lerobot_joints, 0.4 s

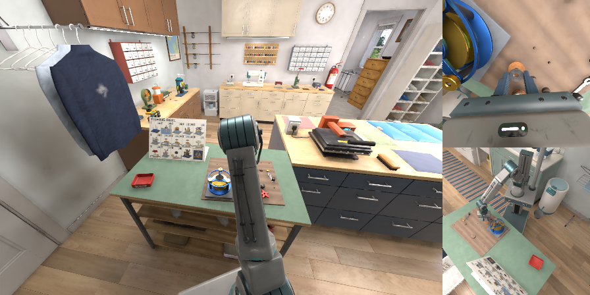R joints 2 36 -25 104 21 45 -61, 541 -180 900, -1 1 -100, 38 -92 -1, 31. Torso joints 509. Base. Camera 23 123 1541, 78 -26 -57, -31 -95 0
{"j1.pos": 1.9, "j2.pos": 35.7, "j3.pos": -25.5, "j4.pos": 103.8, "j5.pos": 21.4, "j6.pos": 45.5, "j7.pos": -61.1, "grip.pos": 28, "t1.pos": 509.4, "forward.pos": 0.0, "left.pos": 0.0, "turn_left.pos": 0.0}

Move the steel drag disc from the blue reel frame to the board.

{"j1.pos": 3.1, "j2.pos": 38.0, "j3.pos": -24.0, "j4.pos": 104.3, "j5.pos": 22.6, "j6.pos": 42.5, "j7.pos": -62.1, "grip.pos": 23, "t1.pos": 509.5, "forward.pos": 0.0, "left.pos": 0.0, "turn_left.pos": 0.0}
